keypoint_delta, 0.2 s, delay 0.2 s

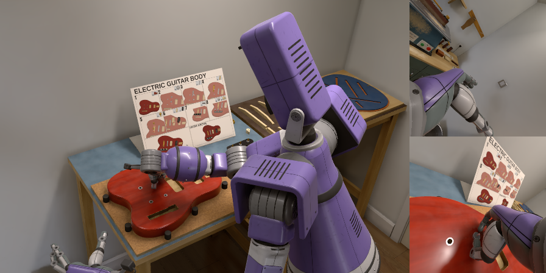R -118 1122 1279, 3 100 6, 15 -6 99, 11, tips 18 29 107, 18 65 108, 6 44 74, -10 40 66. L -257 872 765, -29 0 96, 95 -12 29, 96, tips 15 12 123, 21 -106 124, 4 -106 125, -13 -107 122. Base. Camera 1181, 3 58 81, 100 -5 0

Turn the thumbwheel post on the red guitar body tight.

R498501502511499496486499504t500500500i500500500m500500500r500500500 B500500500
